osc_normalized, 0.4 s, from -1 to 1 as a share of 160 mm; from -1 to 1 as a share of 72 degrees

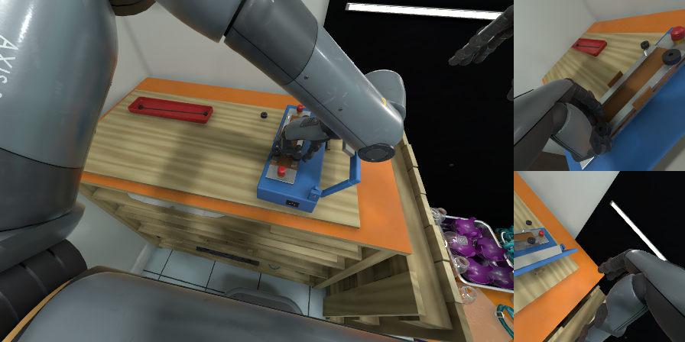R 522 -303 321, 0 0 -100, 97 26 0, 96, tips 17 -13 122, 29 106 123, 6 107 125, -18 107 121. L 473 -22 112, 0 0 -100, -33 -94 0, 27, tips 16 -25 123, 26 -69 124, 6 -68 125, -13 -40 66. Base. Camera 123 15 481, 59 12 -80, 19 -98 0

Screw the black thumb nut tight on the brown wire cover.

[0.000, 0.000, 0.000, 0.000, 0.000, 0.000, -1.00, 0.000, 0.000, 0.000, 0.000, 0.000, 0.000, 0.000, 0.000, 0.000, 0.000, 0.000, 0.000, 0.000, 0.000, 0.000, 0.000, 0.000, 0.000, 0.68, 0.000, -0.038, 0.000, 0.000, 0.043, 0.000, 0.000, 0.046, -0.004, 0.000, 0.000, 0.000, 0.000, 0.000, 0.000]
